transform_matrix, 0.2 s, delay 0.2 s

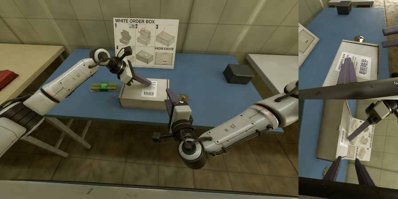R 475 -64 135, 95 16 -26, 26 -1 96, 46. L 585 30 107, 24 -67 -71, -94 -34 0, 0. Base. Head 3 52. Camera 145 4 527, 62 3 -78, 5 -100 0
right matrix: -0.147 0.263 0.954 0.475 0.988 -0.011 0.155 -0.064 0.052 0.965 -0.258 0.135; gripper: 0.046
left matrix: 0.235 -0.942 0.240 0.585 -0.665 -0.336 -0.667 0.030 0.709 -0.003 -0.706 0.107; gripper: 0.000
base: 0.000 0.000 0.000
head: 0.049 0.902

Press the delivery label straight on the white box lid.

right matrix: -0.139 0.254 0.957 0.470 0.989 -0.014 0.147 -0.131 0.051 0.967 -0.250 0.153; gripper: 0.050
left matrix: 0.236 -0.942 0.237 0.566 -0.666 -0.335 -0.667 0.032 0.708 0.000 -0.706 0.090
